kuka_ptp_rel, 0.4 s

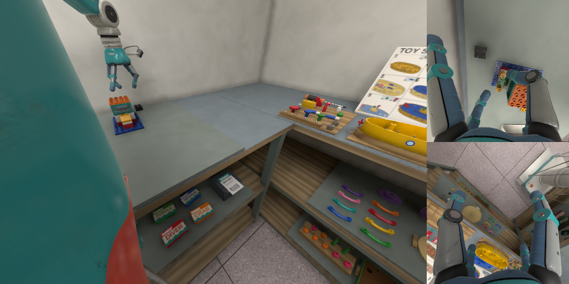R joints 72 73 -47 99 -83 107 133, 455 -361 299, 0 0 -100, 1 100 0, 126, tips 0 -73 123, 72 0 123, 0 72 123, -72 0 123. L joints 54 113 -95 75 -54 59 -75, 230 756 138, 2 0 -100, 80 -61 1, 42, tips 0 28 123, 96 0 108, 0 -28 123, -94 0 110. Torso joints 463. Base. Head 52 34. Camera 131 69 274, 51 65 -57, 78 -62 0

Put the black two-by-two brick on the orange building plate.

L: PTP_REL {A1 -1.21, A2 -4.82, A3 1.06, A4 -9.24, A5 2.39, A6 3.12, A7 -32.32}
L: GRIP(42.0)
